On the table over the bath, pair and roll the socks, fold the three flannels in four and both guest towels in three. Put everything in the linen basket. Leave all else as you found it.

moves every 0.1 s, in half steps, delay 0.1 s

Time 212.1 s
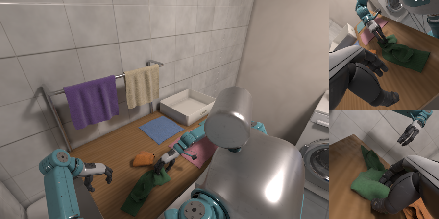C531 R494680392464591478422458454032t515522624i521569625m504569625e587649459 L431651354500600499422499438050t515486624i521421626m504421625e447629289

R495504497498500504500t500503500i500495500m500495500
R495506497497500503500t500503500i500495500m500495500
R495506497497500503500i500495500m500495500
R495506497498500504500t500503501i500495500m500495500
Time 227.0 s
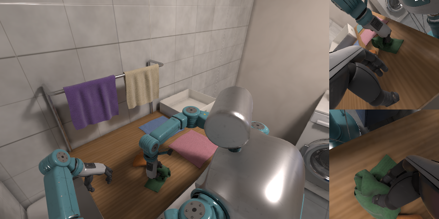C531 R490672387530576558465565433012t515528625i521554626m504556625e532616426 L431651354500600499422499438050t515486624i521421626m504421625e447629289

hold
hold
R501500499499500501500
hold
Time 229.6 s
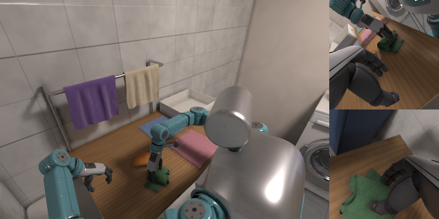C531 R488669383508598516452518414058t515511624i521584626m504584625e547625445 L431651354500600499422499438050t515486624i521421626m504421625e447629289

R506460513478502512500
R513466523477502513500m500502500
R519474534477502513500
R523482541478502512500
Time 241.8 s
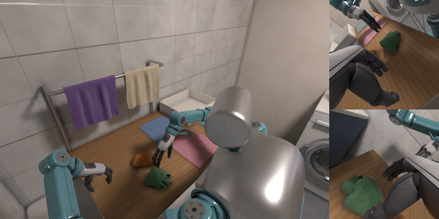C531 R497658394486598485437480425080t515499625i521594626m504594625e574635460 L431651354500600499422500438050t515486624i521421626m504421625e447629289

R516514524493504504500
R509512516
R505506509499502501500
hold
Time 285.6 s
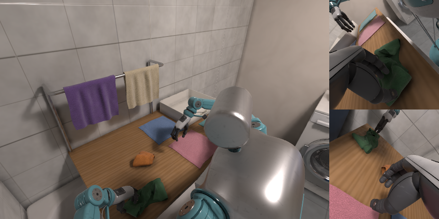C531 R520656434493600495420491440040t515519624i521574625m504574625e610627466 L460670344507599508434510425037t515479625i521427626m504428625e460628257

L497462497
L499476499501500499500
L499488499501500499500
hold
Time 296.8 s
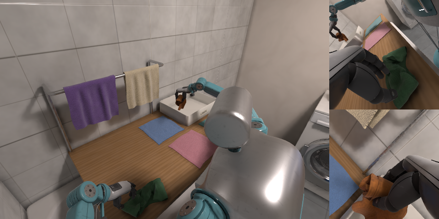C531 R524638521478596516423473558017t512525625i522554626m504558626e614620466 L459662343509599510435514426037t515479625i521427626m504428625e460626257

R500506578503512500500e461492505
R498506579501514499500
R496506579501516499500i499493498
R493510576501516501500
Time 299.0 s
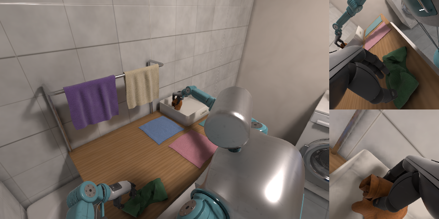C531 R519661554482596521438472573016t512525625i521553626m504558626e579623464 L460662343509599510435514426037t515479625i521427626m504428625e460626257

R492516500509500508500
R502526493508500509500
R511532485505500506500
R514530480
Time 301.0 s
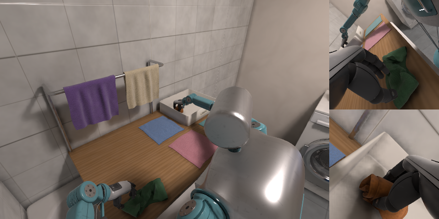C531 R522678547486598516437478574016t512524625i521553626m504558625e588631465 L460662343509599510435514426037t515479625i521427626m504428625e460626257

L500500500
hold
hold
Rt504508499i500497499m501500500
Rt503495501i501515502m500514502
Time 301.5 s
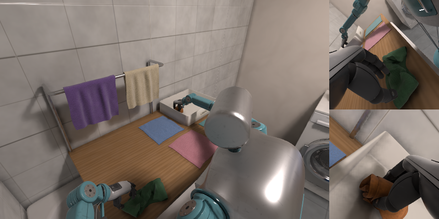C531 R522678547486598516436479574017t512524625i521554626m504558626e588631465 L460662343509599510435514426037t515479625i521427626m504428625e460626257

Rt503481500i500530501m500525501
Rt502477499i499530499m500527499
R499500501t501481499i499526497m500522498
Rt501491499i500514498m500513498
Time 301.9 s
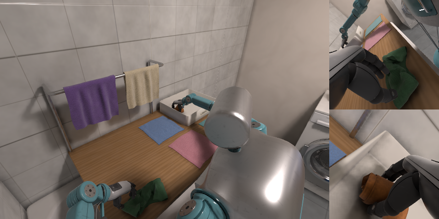C531 R522679547486598516436479574070t515503625i521587626m504588626e588632465 L460662343509599510435514426037t515479625i521427626m504428625e460626257

Rm500506499
hold
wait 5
R500498500
hold
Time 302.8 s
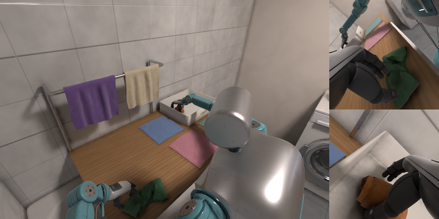C531 R521679547486598516436479574079t516500624i521593625m504594625e588631465 L460662343509599510435514426037t515479625i521427626m504428625e460626257

hold
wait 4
R499500501
R499498501
hold
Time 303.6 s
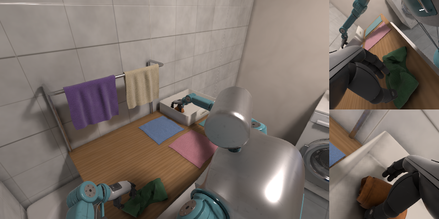C531 R521678547486598516437479574079t516500624i521593625m504594625e587631465 L460662343509599510435514426037t515479625i521427626m504428625e460626257

hold
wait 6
R499498501
hold
R500500500
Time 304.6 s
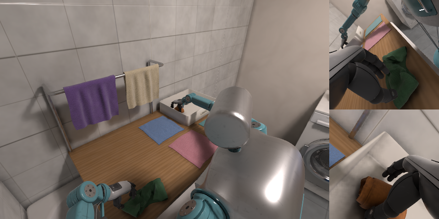C531 R521678548486598516437479574079t516500624i521593625m504594625e587631465 L460662343509599510435514426037t515479625i521427626m504428625e460626257

hold
hold
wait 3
R500484500499500499500
R500466500497500497500
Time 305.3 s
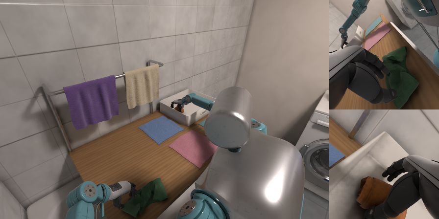C531 R521678548486598516436479574079t516500624i521593625m504594625e587630465 L460662343509599510435514426037t515479625i521427626m504428625e460626257

R503448500497500497500
R506440500495500497500
R510432499492500494500
R514430495491500492500
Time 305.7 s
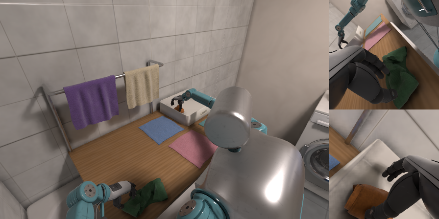C531 R522666548489599513436483575079t516500624i521594625m504594625e586624466 L460662343509599510435514426037t515479625i521427626m504428625e460626257

R525432491491500492500
R535438488491500492500
R536448486492500491500
R535458488493500493500
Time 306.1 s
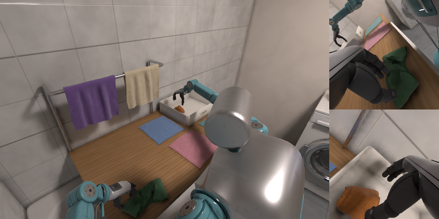C531 R528652545494600506435492576079t516500624i521594625m504594625e589617467 L460662343509599510435514426037t515479625i521427626m504428625e460626257

R528470489
R520480493496500498500
R512490495
R503496497499500499500
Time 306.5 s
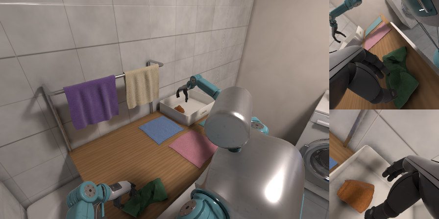C531 R534647543497600503435496576079t516500624i521594625m504594625e592615467 L460662343509599510435514426037t515479625i521427626m504428625e460626257

hold
hold
R497496481500494500500t500504500i500497500m500497500e524498500
R497490457501486501500t500510500i500492500m500491500
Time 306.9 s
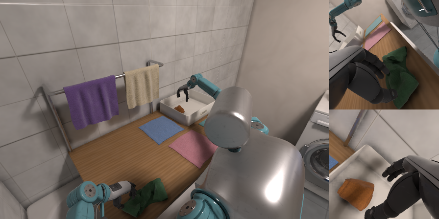C531 R534646542498600503435497576079t516500624i521593625m504594625e594615467 L459662343509599510435514426037t515479625i521427626m504428625e460626257

R501486435503480503500t500513500i500488500m500487500
R499484421501476504500t499502500i500499500m500499500
R497482409500472503500t500505500i500497500m500499500
R494484403500470503500t500501500i500497500m500498500
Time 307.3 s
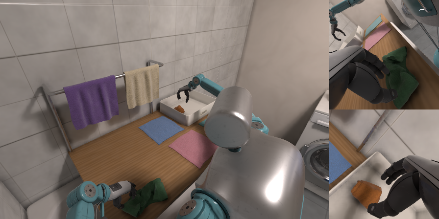C531 R533643528495600504424494565061t515509624i521586626m504585625e609617467 L460662343509599510435514426037t515479625i521427626m504428625e460626257

R494488401501470504500t500504500m500495500
R493488402501470504500t500503500i500496500m500495500
R490492402500470503500t500503500i500498500m501500500
R487494402498470504500t500507500i500496500m500499500
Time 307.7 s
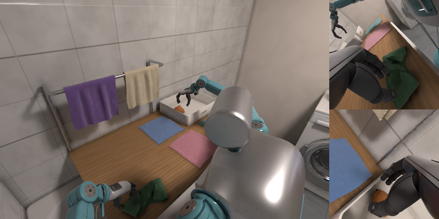C531 R531640507492600505412491546052t515513624i521581626m504581625e619618465 L460662343509599510435514426037t515479625i521427626m504428625e460626257

R486500403500470506500t500501500i500499500
R484502404500470506500t500504500i500496500m500497500e523498493
R481506404497470505500t500497500i500501500m500499500e514496495
R481508404497470505500
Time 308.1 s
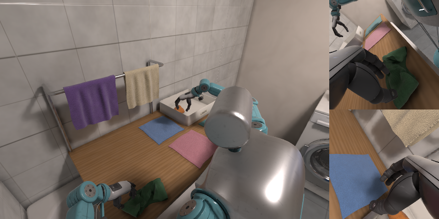C531 R528641486488599503404487526046t515517624i521577626m504579625e624618464 L460662343509599510434514426037t515479625i521427626m504428625e460626257

R480514405498470504500
R478514407500470506500
R478516407500470506500
R478520407498472504500
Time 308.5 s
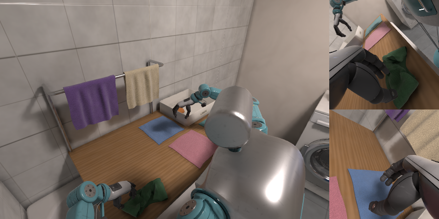C531 R523643466484599500401484505050t515514624i521579626m504580625e624620464 L460662343509599510435514426037t515479625i521427626m504428625e460626257

R477522408497472505500
R477522408498472507500
R475522409500472506500
R475524409500470506500e461512508
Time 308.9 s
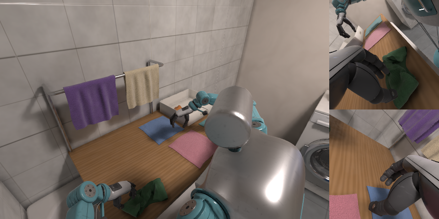C531 R518648446480598496403480484050t515514624i521579626m504580625e619623465 L460662343509599510434514426037t515479625i521427626m504428625e460626257

R475524409498470504500e457512509
R475522409498472504500
R472524409498476507500
R474524411498480507500
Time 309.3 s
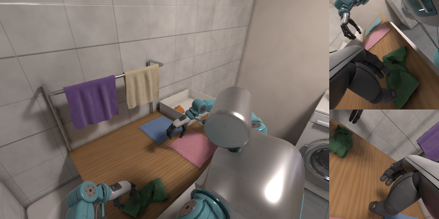C531 R513653426478597491410477464050t515514624i521579626m504580625e608627467 L460662343509599510434514426037t515479625i521427626m504428625e460626257

R474526411497482505500
R474528411497484505500
R472532412497486505500
R472532412497488505500
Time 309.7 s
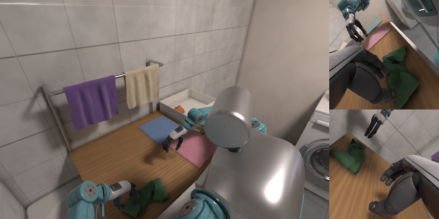C531 R507659406476596487416472454050t515514624i521579626m504580625e594634465 L459662343509599510434513426037t515479625i521427626m504428625e460626257

R472534415497486505500
R473534416497486505500e435536475
R475532424496488504500
R478528434497490505500
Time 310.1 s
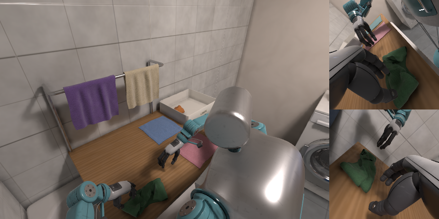C531 R500666388474595482422468446050t515514624i521579626m504580625e580642460 L460662343509599510434513426037t515479625i521427626m504428625e460626257

R483522451498492504500
R488514465
R492508483499498501500
hold
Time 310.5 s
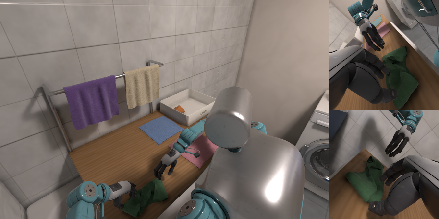C531 R497670378473594479425466443050t515514624i521579626m504580625e574647456 L460662343509599510434514426037t515479625i521427626m504428625e460626257

hold
hold
R497504494
R492510488499504501500
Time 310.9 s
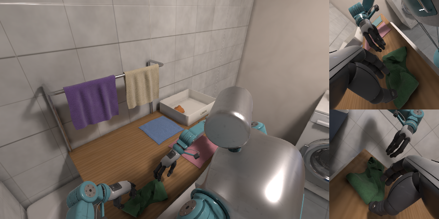C531 R497670378473594479425466443050t515514624i521579626m504580625e574647456 L460662343509599510435514426037t515479625i521427626m504428625e460626257

R488518484498508504500
R488526484497508505500
R491534487
R493536493499502501500
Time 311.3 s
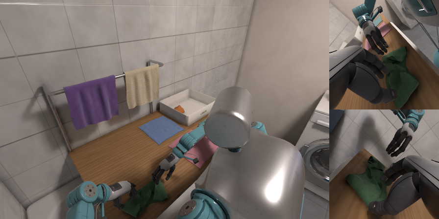C531 R494675375469593479424463447050t515514624i521579626m504580625e573654452 L460662343509599510435514426037t515479625i521427626m504428625e460626257

R495528497
R497518500
hold
hold
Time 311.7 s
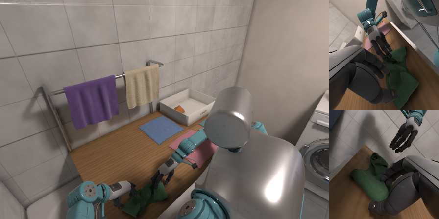C531 R493680374469593478424462447050t516515624i521579626m504580625e574656451 L460662343509599510434514426037t515479625i521427626m504428625e460626257

hold
R499504499499500501500t499503500i500497500m500498500
R495504497t499505500i500495500m500495500
R495506497497500503500t500505500i500495500
R495504497498500504500t500504500i500495500m500495500
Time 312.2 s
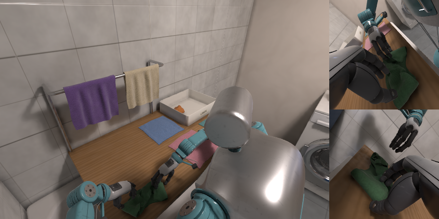C531 R493680374468592478424461448043t515518624i521576626m504576625e574657451 L460662343509599510435514426037t515479625i521427626m504428625e460626257

R495504497498500504500t500503500i500494500m500496500
R493504495498500504500t500503500i500494500m500496500
R495504497497500503500t500503500i500494500m500496500
R495504497496500504500t500503501i500494500m500496501
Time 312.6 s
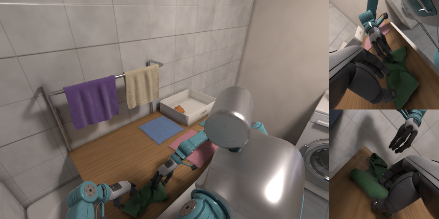C531 R491681373466591477425459448032t515523624i521569626m504571625e574658450 L460662343509599510435514426037t515479625i521427626m504428625e460626257

R495504497t500503501i500494500m500496501
R495504497498500504500t500503500i500494500m500495500
R495504497498500504500t500505500i500494500m500494500
R495504497498500504500i500494500m500494500
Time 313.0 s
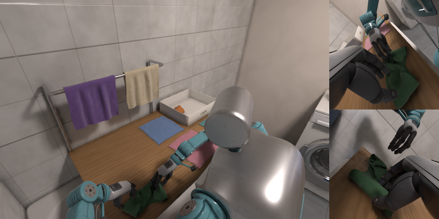C531 R490681372464590475426456449021t515528624i521562626m504565626e575659449 L460662343509599510435514426037t515479625i521427626m504428625e460626257

R495504497498500504500t500504500i500493499m500494499
R495504497497500503500t500504500i500493499m500494499
Rt500504500i500494500m500494500
Rt500505500i500494500m500495500
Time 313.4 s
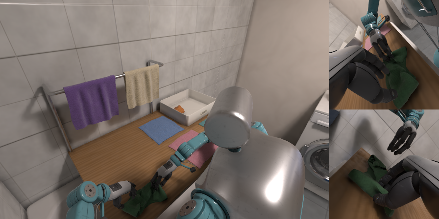C531 R489681372462588473427453449010t515532624i522555626m504558625e575660448 L460662343509599510435514426037t515479625i521427626m504428625e460626257

Rt500506500i499492499m500495500
Rt500502499i499492497m500494499
Ri499495499m500493499
Ri500497499m500493499
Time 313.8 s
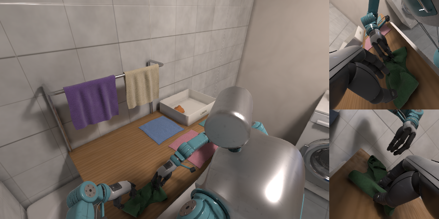C531 R489681371461588473428453450007t515532625i521553626m504554626e575660448 L460662343509599510435514426037t515479625i521427626m504428625e460626257

R500504500m500495499
Rt501508499i499494498m500497498
R500504503t501512497i499492497m501496497
R497498511 L500500503
R493492522501498499500i499492497 L500498506
